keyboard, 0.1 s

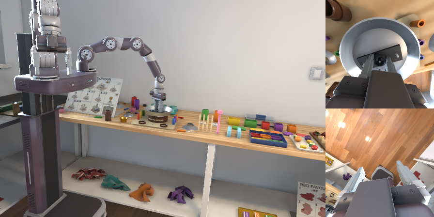R -383 118 886, 13 96 -23, -87 0 -49, 94. L -5 450 1678, 0 100 0, 70 0 -71, 35. Base. Camera 1337, 1 25 97, 100 -6 0

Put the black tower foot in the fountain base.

L> f1 z13
